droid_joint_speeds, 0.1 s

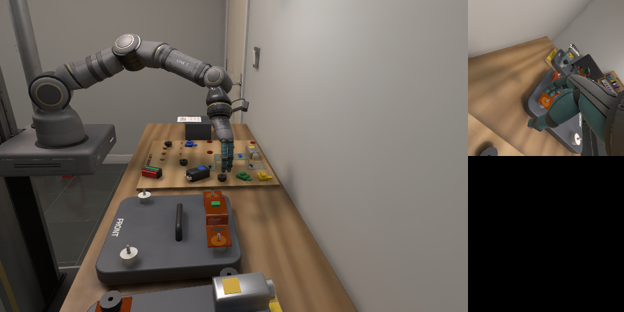R joints -15 60 -59 69 16 55 64, 560 -254 117, 0 -1 -100, 1 -100 1, 60, tips 13 5 105, 18 76 106, 3 78 105. Torso joints 578. Base. Camera 478 -911 424, 14 90 -40, 99 -14 5

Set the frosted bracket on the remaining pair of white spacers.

[-0.49, 0.14, 0.04, -0.10, -0.04, 0.26, 0.50, 0.25, 0.000, -0.038, -0.002, 0.000, 0.020, 0.000, 0.000, 0.000, 0.000, 0.000, 0.000, 0.000, 0.00]
